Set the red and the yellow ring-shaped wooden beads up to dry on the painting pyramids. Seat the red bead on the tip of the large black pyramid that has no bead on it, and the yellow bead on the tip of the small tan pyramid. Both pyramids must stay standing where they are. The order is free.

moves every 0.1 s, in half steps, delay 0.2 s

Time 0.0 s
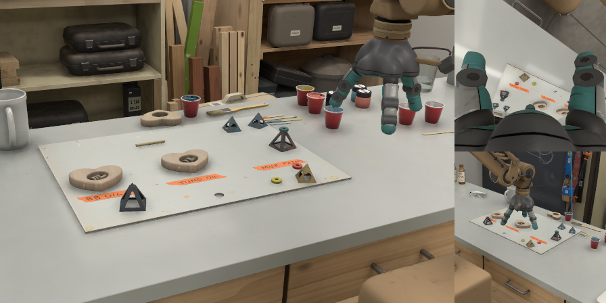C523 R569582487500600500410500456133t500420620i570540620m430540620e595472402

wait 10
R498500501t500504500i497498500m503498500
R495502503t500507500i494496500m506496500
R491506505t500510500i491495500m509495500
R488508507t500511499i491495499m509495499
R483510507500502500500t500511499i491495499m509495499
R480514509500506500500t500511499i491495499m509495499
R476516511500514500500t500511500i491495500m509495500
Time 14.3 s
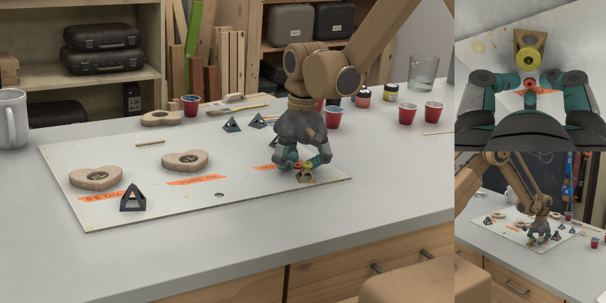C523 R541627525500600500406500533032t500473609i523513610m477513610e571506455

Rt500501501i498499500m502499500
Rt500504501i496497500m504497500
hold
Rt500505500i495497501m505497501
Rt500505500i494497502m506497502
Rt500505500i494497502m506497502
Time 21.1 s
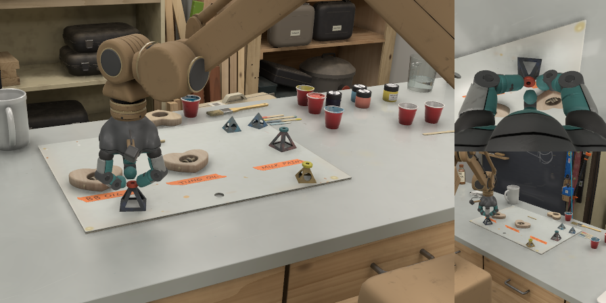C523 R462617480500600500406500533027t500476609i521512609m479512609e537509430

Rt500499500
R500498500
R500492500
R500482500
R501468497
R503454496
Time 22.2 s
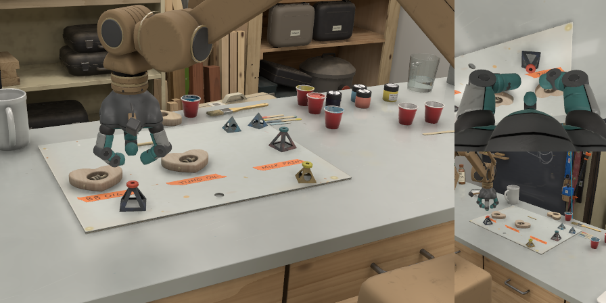C523 R465601478500600500406500533032t500474609i523513609m477513609e545498424

R544462469
R533476477
R522484486
R510492494
hold
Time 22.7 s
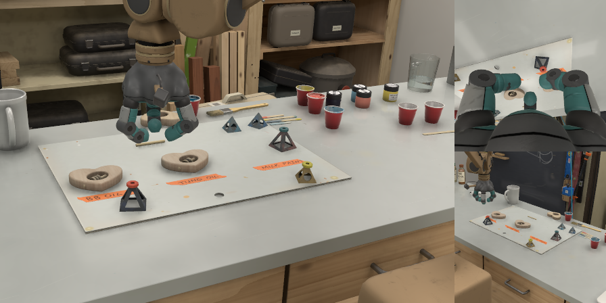C523 R476590470500600500406500533032t500473609i523513609m477513609e555488418

hold
hold
hold
hold
hold
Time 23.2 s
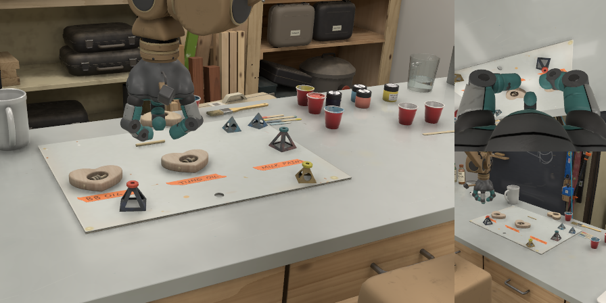C523 R476589470500600500406500533032t500473609i523513609m477513609e555488417

hold
hold
hold
hold
hold
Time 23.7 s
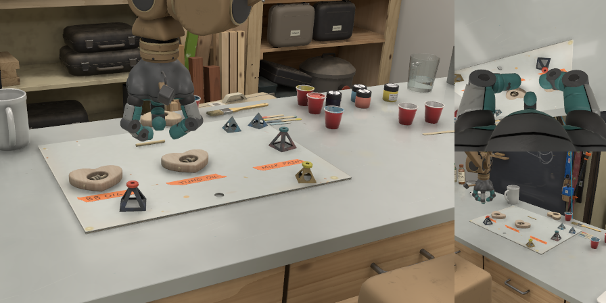C523 R476589470500600500406500533032t500473609i523513609m477513609e555488417

done
